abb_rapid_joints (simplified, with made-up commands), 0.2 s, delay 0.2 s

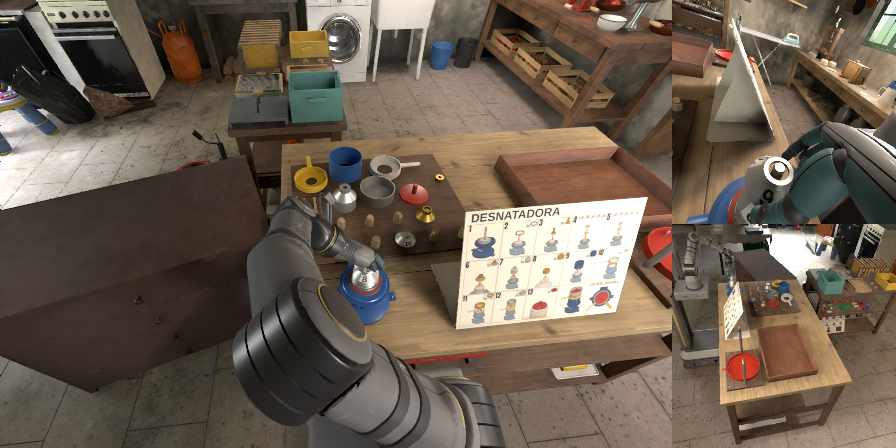R joints -84 38 -64 112 -6 73 158, 390 45 182, 33 -29 -90, -62 -78 2, 38, tips 12 5 105, 12 73 106, 5 37 60. Torso joints 571. Base. Head -6 49. Camera 17 152 741, 66 -7 -75, -10 -99 0
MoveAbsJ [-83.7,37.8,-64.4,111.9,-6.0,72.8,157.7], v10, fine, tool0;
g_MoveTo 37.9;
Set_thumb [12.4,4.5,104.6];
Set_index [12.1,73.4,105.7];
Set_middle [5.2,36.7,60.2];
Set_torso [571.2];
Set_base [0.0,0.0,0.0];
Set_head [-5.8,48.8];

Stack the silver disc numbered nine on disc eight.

MoveAbsJ [-80.4,42.8,-59.9,113.1,-2.5,67.5,158.8], v100, fine, tool0;
g_MoveTo 23.3;
Set_thumb [12.6,7.0,105.1];
Set_index [12.2,70.6,105.9];
Set_base [0.2,0.1,0.0];
